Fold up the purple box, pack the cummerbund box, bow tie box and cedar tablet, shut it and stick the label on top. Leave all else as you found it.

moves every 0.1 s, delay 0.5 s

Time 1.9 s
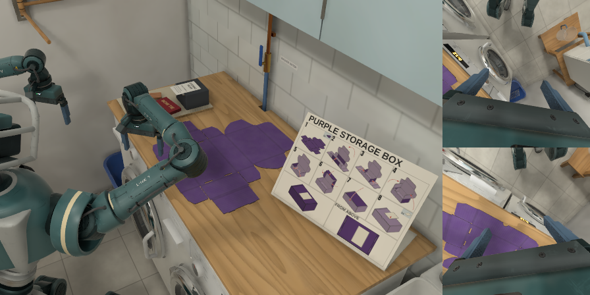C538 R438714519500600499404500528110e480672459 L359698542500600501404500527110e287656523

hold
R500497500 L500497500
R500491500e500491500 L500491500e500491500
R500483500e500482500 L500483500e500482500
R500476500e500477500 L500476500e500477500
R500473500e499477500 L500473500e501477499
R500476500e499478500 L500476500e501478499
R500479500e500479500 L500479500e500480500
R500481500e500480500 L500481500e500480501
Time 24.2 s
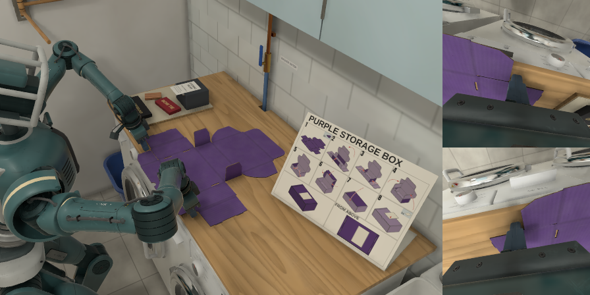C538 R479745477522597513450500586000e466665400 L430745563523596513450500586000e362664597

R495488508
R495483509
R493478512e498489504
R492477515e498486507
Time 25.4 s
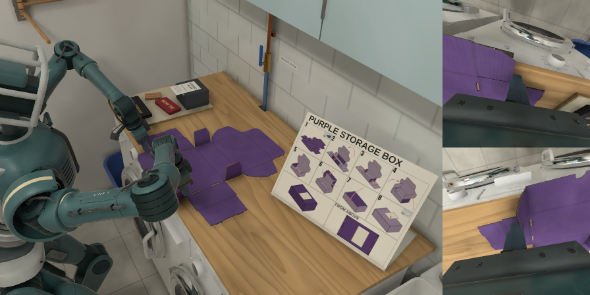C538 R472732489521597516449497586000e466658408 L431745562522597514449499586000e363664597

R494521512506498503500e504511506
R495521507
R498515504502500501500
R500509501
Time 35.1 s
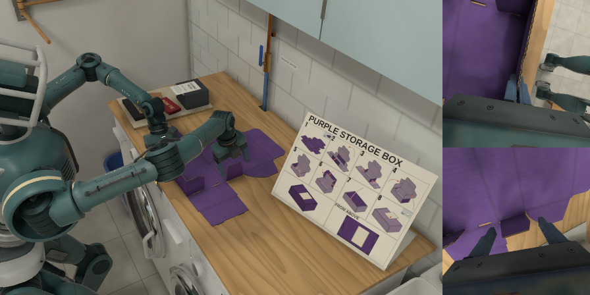C538 R513733520519598511584478550088e466668450 L455738529519593469414501449003e384672588

R501513500
R500523499
R498519498
R496508497
R496501498
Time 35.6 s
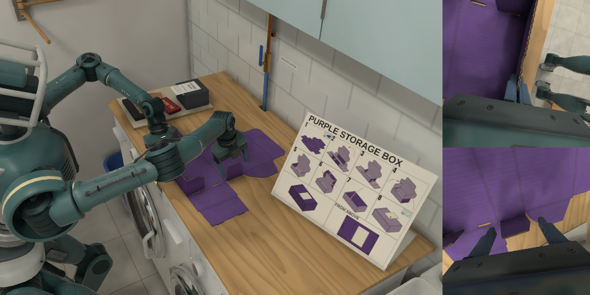C538 R513734520519598511584478550088e466668450 L455738529519593469414501449003e384672588

R496500498
R496496498
R494491497499500501500
R490488495499500502500
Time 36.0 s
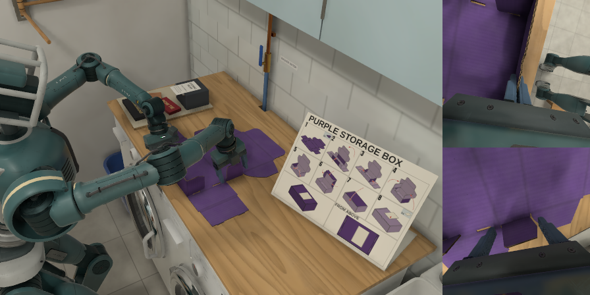C538 R512740519519598511584478550088e467671450 L455738529519593469414501449003e384672588

R488486493498500503500
R484486491496500507500
R482486490494500511500
R480488489493500513500
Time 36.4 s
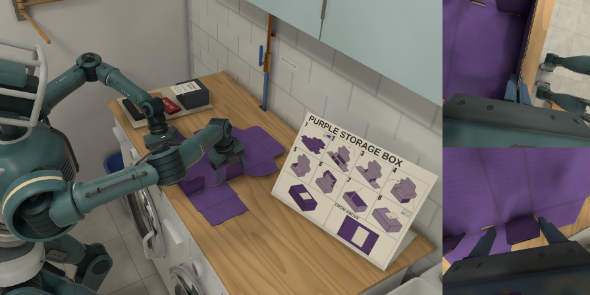C538 R510739518519597511584478550089e467669448 L455738529519593469414501449003e384672588

R479493488492500514496
R478499488492499512500
R478503488493499511496
R478508488
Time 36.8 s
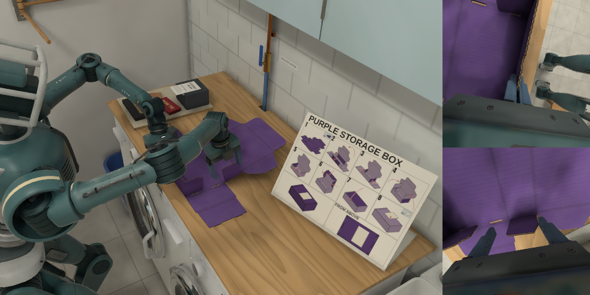C538 R505732515514599508585484550090e467665445 L455738528518593468413500451003e384672588

R480513488497500506500
R482517489e502499491
R485519490
R489521493498500502500
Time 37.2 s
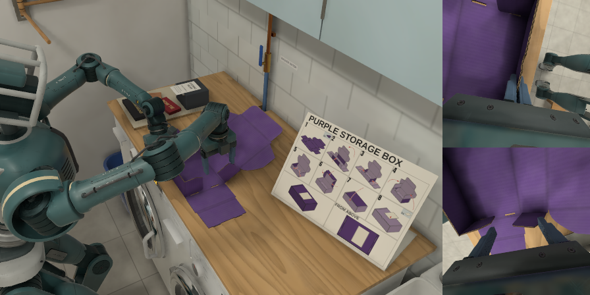C538 R499725511502600501586498551085e466662445 L455738528519593468413500451003e384672588

R492522495499500501492
R496523498499500502500
R498523500 L502512501499497501511
R500522500 L503510501
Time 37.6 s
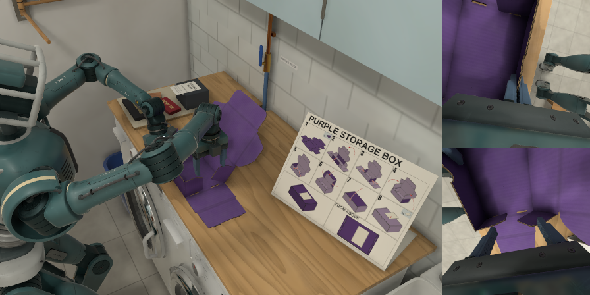C538 R491725508500600500586500551084e466659439 L455738528519593468413501451003e384672588

L503506501499498501523
L504491501
L502480502
L497471510503502501500
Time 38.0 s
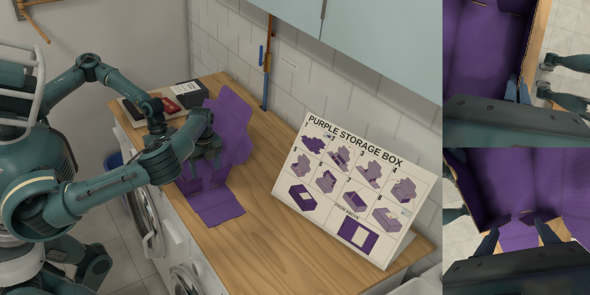C538 R489726506504600502586495550075e466657436 L454738528519593469413501451003e384672588

L492465520506506502474
L489466535510515503500e485480504
L487472548512524503500e482484506
L488485556513532502500e484493507
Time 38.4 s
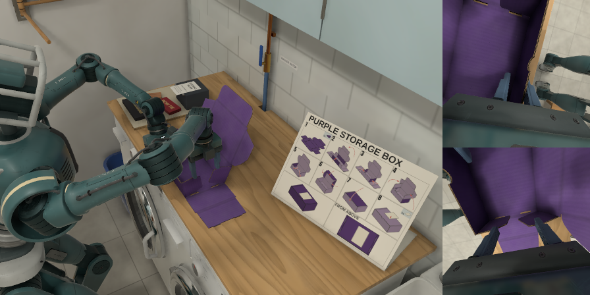C538 R489726507505600503586495550075e466657435 L455737528519593468414501449026e384672588

L490497559513536502500e486501508
L492504560512538502500e489504507
L492507560512538502500e488504507
L492513557510538501500
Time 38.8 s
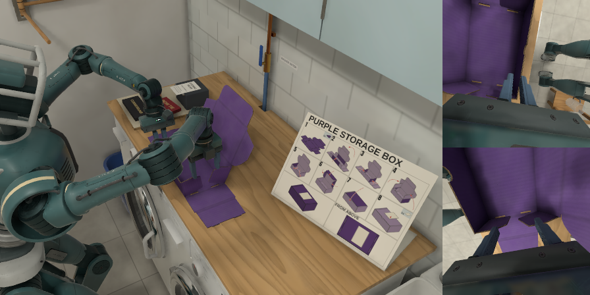C538 R489726507504600502586495550075e466657436 L450723539513596476407504462010e380665590

L493520552508539501500
L493531547504540500500
L494537541502539500500
L494536535501534500500
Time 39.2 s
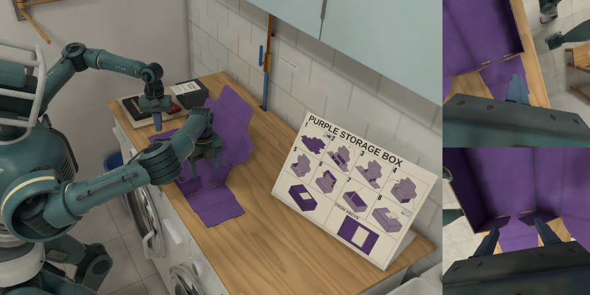C538 R489726507504600502586495550075e466657436 L444721563503599490401504514000e373664593

L496530527500528500500
L499518516500517500500
hold
L503502501
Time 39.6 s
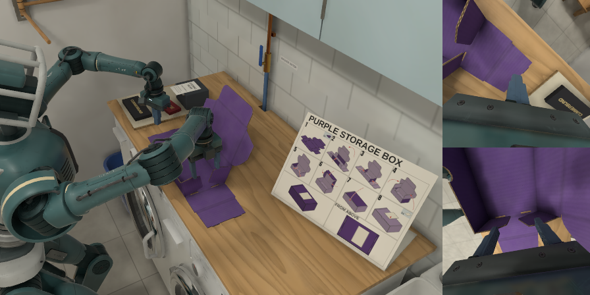C538 R489726507504600502586495550075e466657436 L440730583500600499423501564000e367669597

hold
hold
hold
L503503501
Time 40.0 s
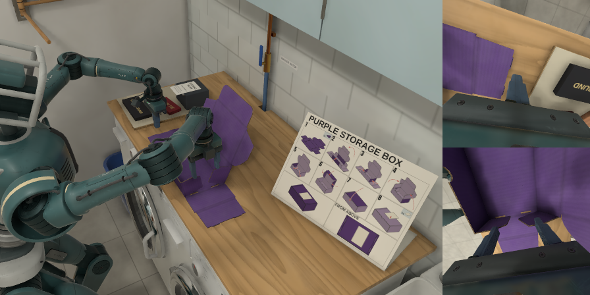C538 R488726507504600502586495550075e466657436 L438739592501600500449500586000e364676599

L504504501
L505504501
hold
L503502501
hold
R500522499497499505492
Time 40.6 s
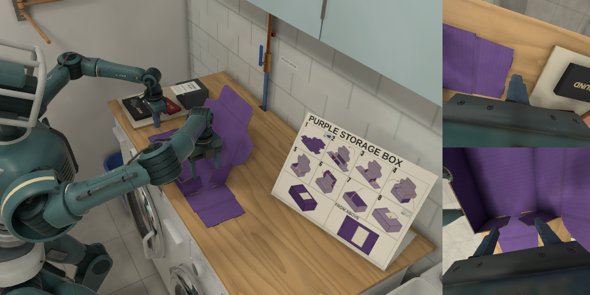C538 R488726507504600502586495550075e466657436 L438739592501600500449500586000e364676599

R499520498497501505500
R497517497498504505482
R497516496498504504500
R497515495498502504485
R496516496497501505500
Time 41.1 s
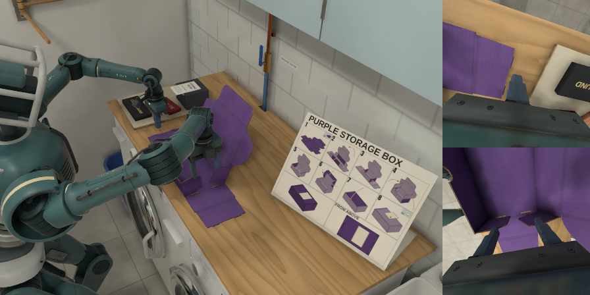C538 R488726507504600502586495550075e466657436 L439740593501600500449500586000e364676599

R496515496496501506493
R496515496496500507500
R496514497497500506500
R497514497497500504500
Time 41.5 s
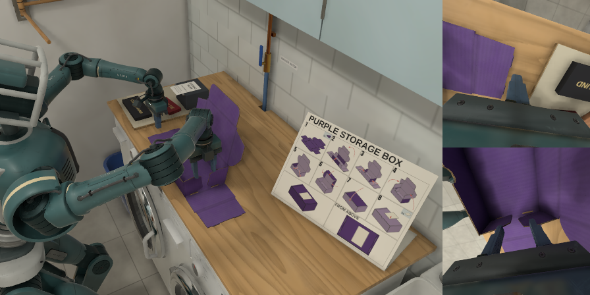C538 R487728506503600502588497547049e466657435 L439740593500600500449500586000e364676599

hold
hold
L508509501500503500500e509499497
L514517503500506500500e516504495
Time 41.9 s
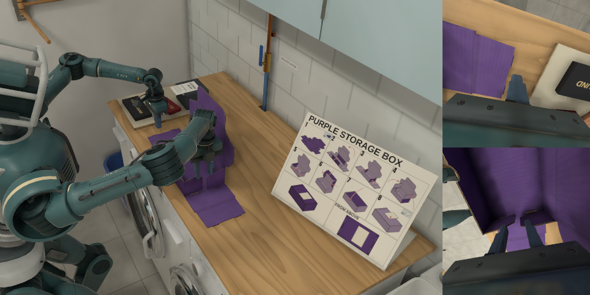C538 R487729506496600498589505546036e467659437 L439740593500600500449500586000e364676599

L512518502
R498514497499499501500 L506514500
L504507496
L505505492
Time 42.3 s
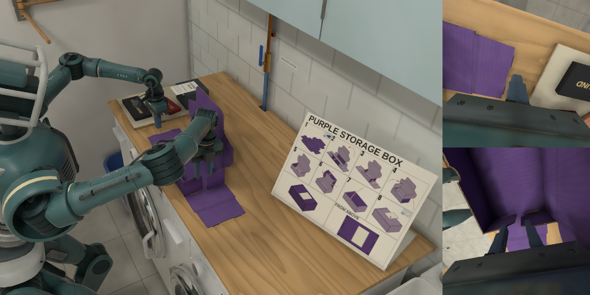C538 R486729505494600497589507546036e467660438 L439740593500600500449500586000e364676599

R499514498 L505504491
L504502493499501501500
L503497495
L503490494
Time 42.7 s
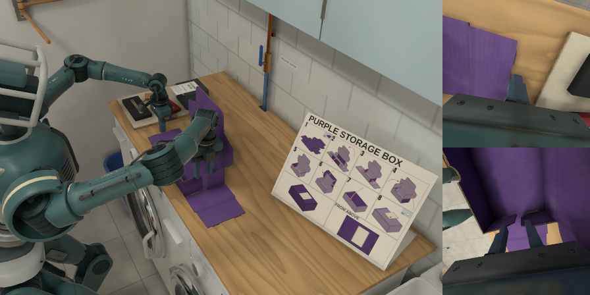C538 R486729505494600497589507546036e467660438 L443746593501600500453500588000e369678598

L505480491
L508473487
L512470479
L513472476
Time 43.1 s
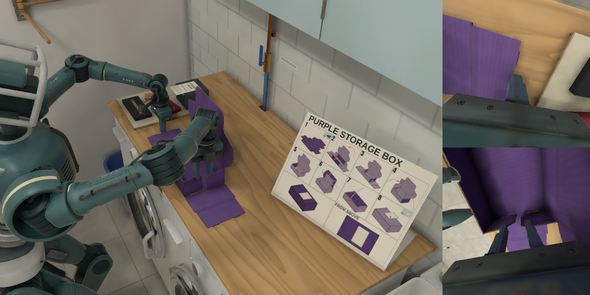C538 R486729505493600497588507546036e467660438 L443746592500600501453499588000e370678597

L505491492
L494513515
L489531523
L490535519
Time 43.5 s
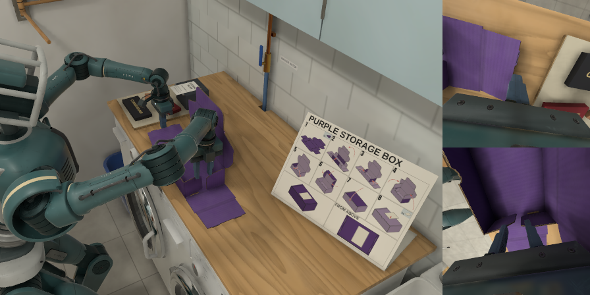C538 R486729505494600497588507546036e467660438 L445737590499600501453499588000e371675597

L495525510
Le498501501
hold
hold
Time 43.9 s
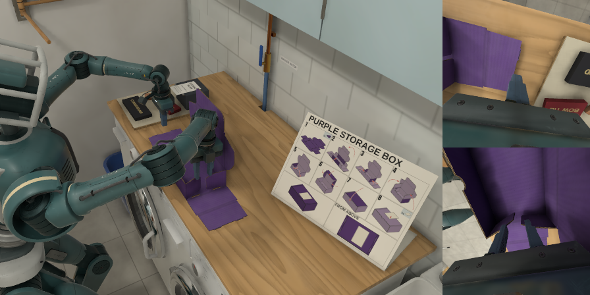C538 R486729505493600497588507546036e467660438 L445736590500600500454500589000e371673596

hold
hold
L500500500
L500499500
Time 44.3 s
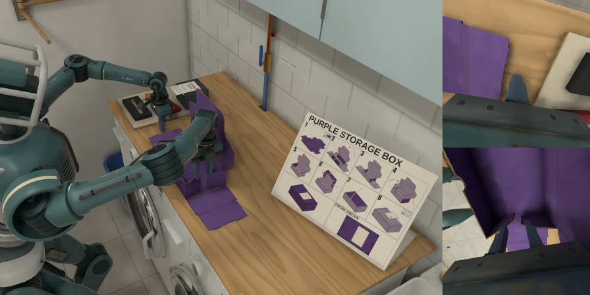C538 R486729505493600497588507546036e467660438 L443744593500600500454500589000e369678598

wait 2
L500501500
hold
L502501498
L505502492
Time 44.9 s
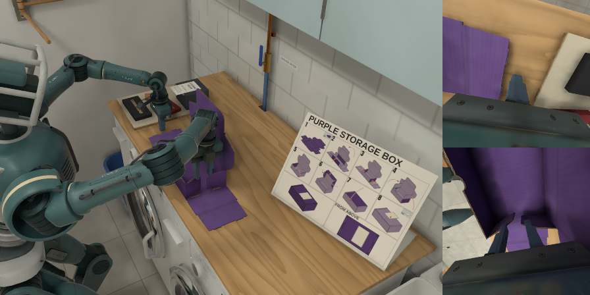C538 R486729505493600497588507546036e467660438 L442744593500600500454500589000e369677598

L506505490
L504509493
L503509496
L504506494
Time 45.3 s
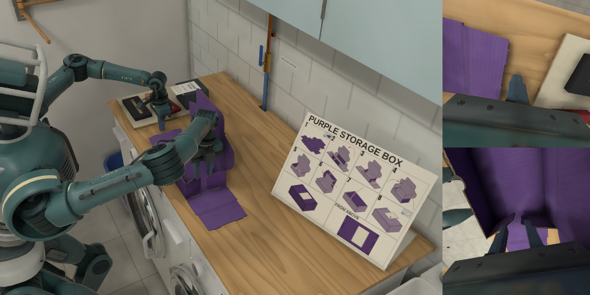C538 R486729505493600497588507546036e467660438 L442744593500600500454500589000e368677598

L505503492
L505502492
L503499495
L503493496
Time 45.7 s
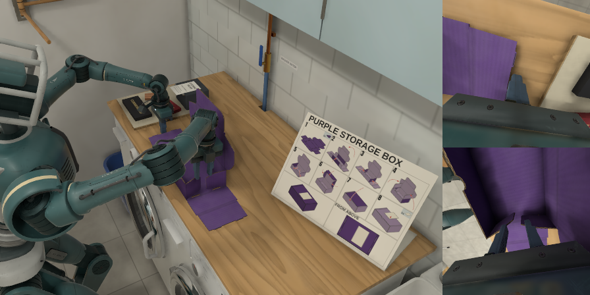C538 R486729505493600497588507546036e467660438 L444746590500600500453500589000e370678597

L504485494
L506477491
L509472485
L512470478
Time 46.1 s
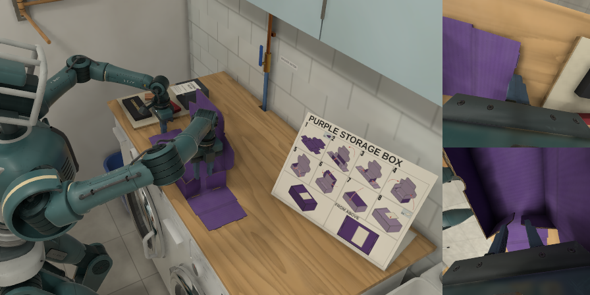C538 R486729505493600497588507546036e467660438 L445746589499600501453499588000e371678597

L509479483
L499501503e496498501
L491521520e489506506
L489534522
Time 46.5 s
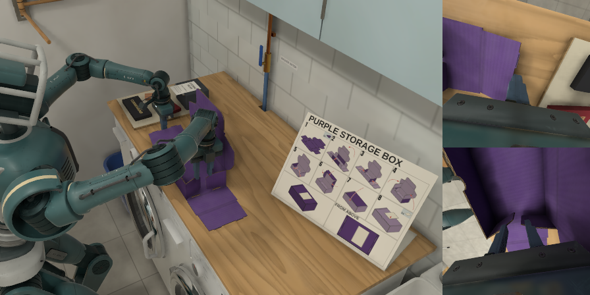C538 R486729505493600497588507546036e467660438 L446738587499600501453499588000e372676596

L493532515
L497519507
hold
hold
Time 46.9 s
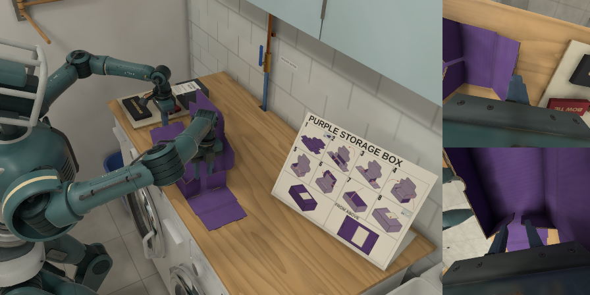C538 R486729505493600497588507546036e467660438 L447734585500600500454499589000e374672595

L504502496494500497500
L507502491488500494500
L507494490485500492500
L506483490485500492500
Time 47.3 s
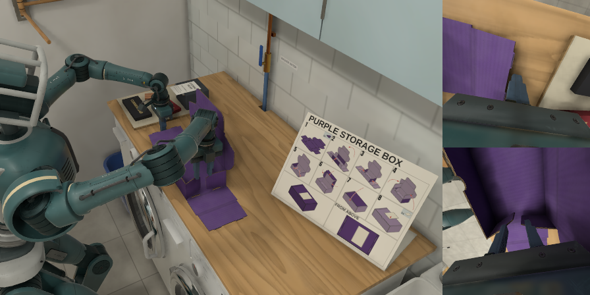C538 R486729505493600497588507546036e467660438 L444744590500600500454500589000e370677597

L507477488487500493500
L508477486489500495500
L510474483493500497500
L511472480498500499510
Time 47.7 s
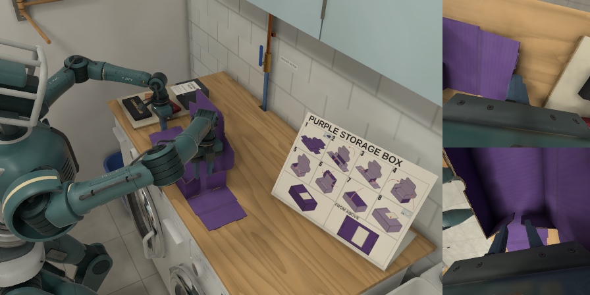C538 R486729505493600497588507546036e467660438 L445744588505599489454512588000e369678598

L513470478502500501500
L513472477505500503524e520479489
L513476478505500503500
L513482478503500502522
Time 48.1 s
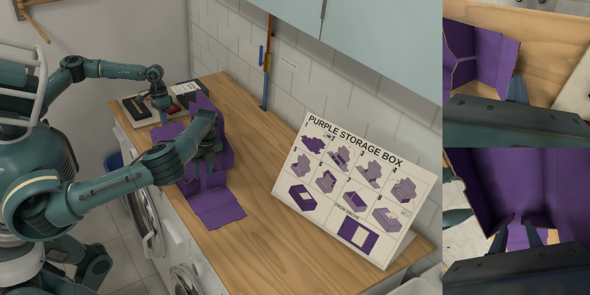C538 R486729505493600497588507546036e467660438 L448734583515595472456532584000e365679599

L512488479
L512493479499500499521
L512499480497500498500
L511504481496500498521
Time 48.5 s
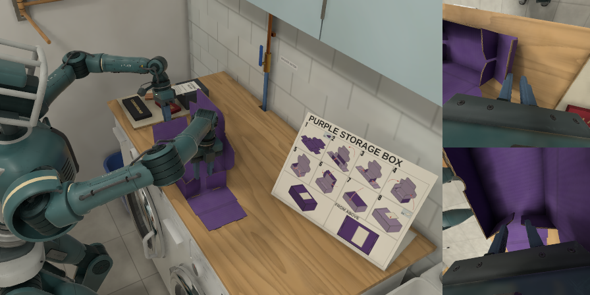C538 R486729505494600497588507546036e467660438 L452722574513596475456528585021e370673597

L510508483495500498500
L510512484494500497520
L509518484494500497500
L509522485494500497512
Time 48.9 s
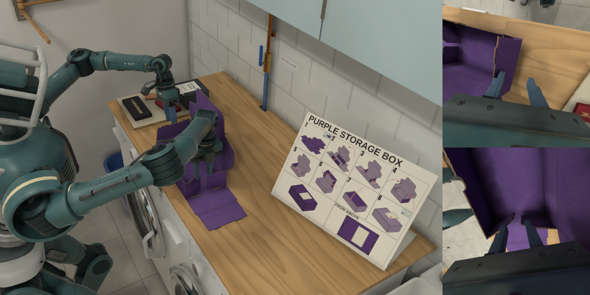C538 R486729505493600497588507546036e467660438 L457717565513596476456528585051e376669593

L507524487495500498500
L506522490498500499488
L505514492501500501500
L505505492504500502486
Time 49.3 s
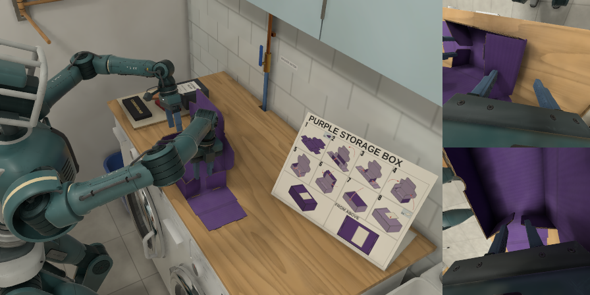C538 R486729505493600497588507546036e467660438 L461720558517593468457536583081e378672592

L505500492505500503500
L505501491505500503494e511490491
L505506492505500503500
L505509493506500503497
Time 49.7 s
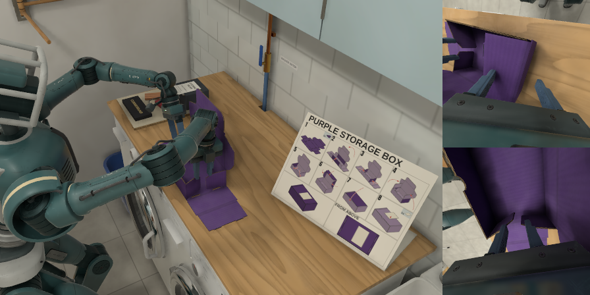C538 R486729505493600497588507546036e467660438 L464728552520591463459542581079e380678592

L504514496508500504500
L502518498509500505491
L500520502510500506500
L500521501509500505486
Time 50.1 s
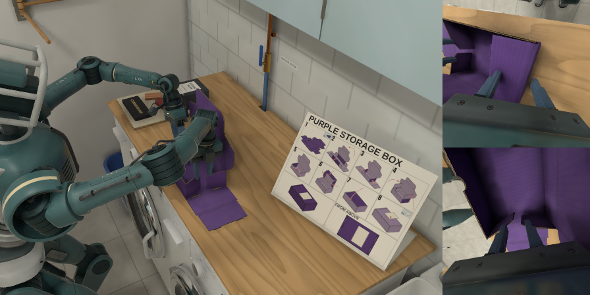C538 R486729505493600497588507546036e467660438 L466728549517593468457536583064e384675589

L499519504508500504500
L499518503506501504490
L499516503507500504500
L499512503507500504490
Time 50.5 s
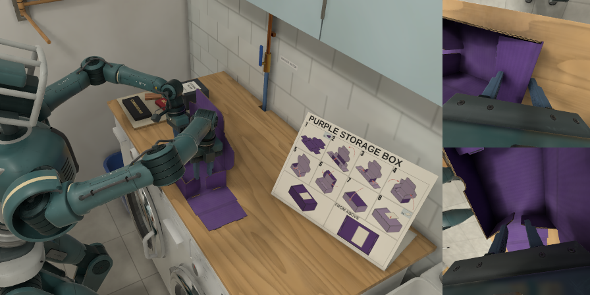C538 R486729505494600497588507546036e467660438 L466733548511597480455523586052e389674585

L497506507506500503465
L496503508504500502500
L496503508
R500512497
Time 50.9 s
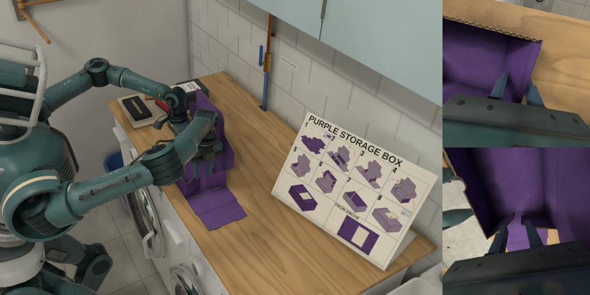C538 R486729505493600497588507546036e467660438 L465739550504600492454509588035e393674582

L499504505
hold
hold
hold
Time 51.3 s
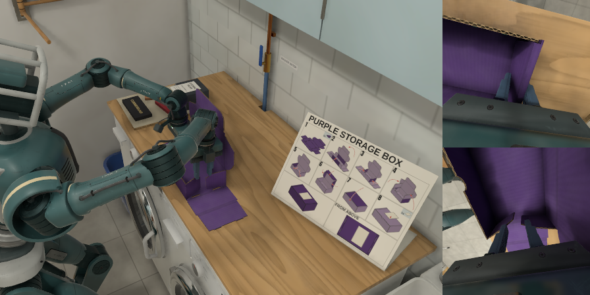C538 R486729505493600497588507546036e467660438 L464740552502600498454502589021e395673580

R500504498 L501506502500500501497
R500495498 L501507502501500499500
R501487499 L503507504507500487500
R502482497500498500463 L505506505514500474508
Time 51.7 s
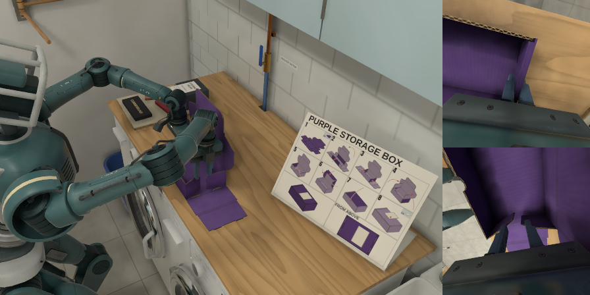C538 R486729505493600497588507546036e467660438 L463740553501600500454500589009e394673580

R509487484501486499500 L505506505518500465500
R516494468502472498500e502497469 L504505503517500467500
R521500458503465498500e503501461 L502509500510501479500
R522501457503463498500 L500514498
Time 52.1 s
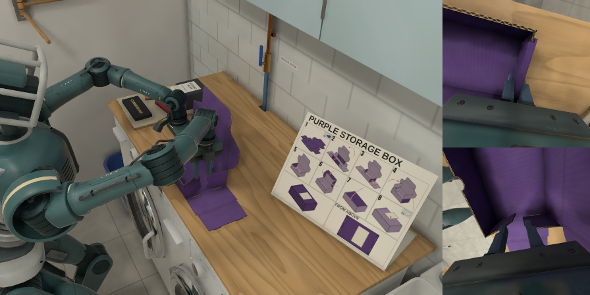C538 R486727505493600496588508546037e467660437 L464740553502600501454500589009e394672580

R521502458502462498500 L499519499
R521505460502462498500 L499520500
R520512465501462498500 L499521500500500500500
R520520470500462499500 L499523500
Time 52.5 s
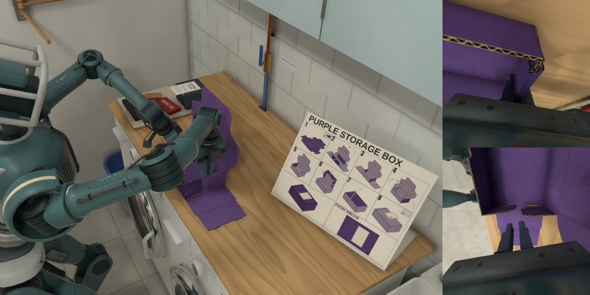C538 R490723496496600497573505568008e467658431 L466740555544587524453499588010e387668586

R519527475500462500500e500515484
R519531478500463500500e500515487 Le503507499
R516531481500466500500
R514527484500470500500
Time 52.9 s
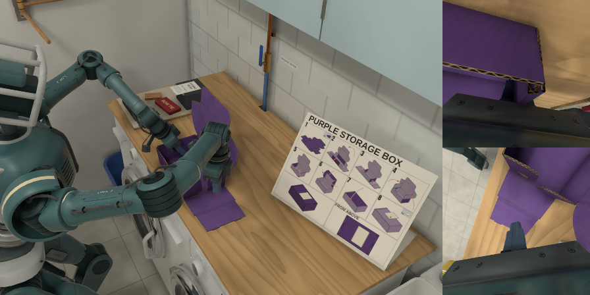C538 R499724479499600500528500596000e468661414 L466742554546585524454500589010e387669586

R510516491499481500500
R505507497
hold
hold
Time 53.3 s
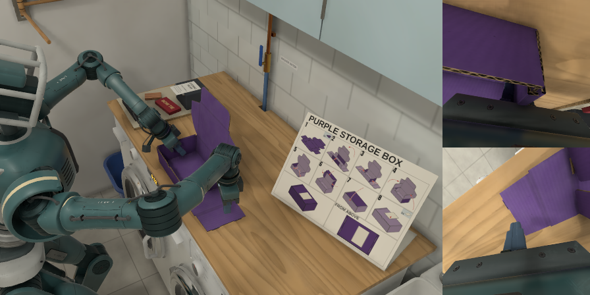C538 R506735468500600500475500597000e468667406 L466742554545586524454500589010e387669586

hold
R498509501500500500500 L500518500
R495516501 L500515500
R496518501 L500512500
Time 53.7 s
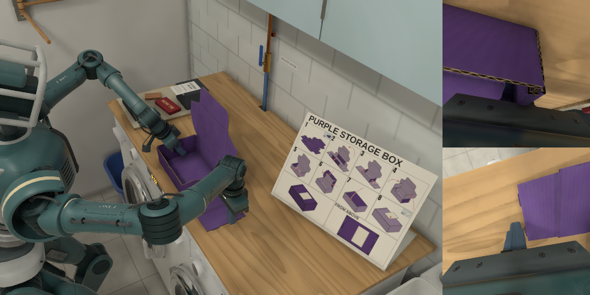C538 R509740464500600500454500589000e468671404 L466743554545586524454500589010e387668586

R499513502 L500510500
R498508505
R496505508
R496503509
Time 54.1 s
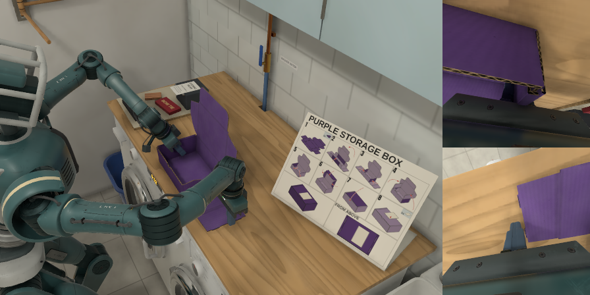C538 R508742464500600500454500589000e468672404 L466743554545586524454500589010e387668586

R497501508
R498496505
R498490505
R496480509
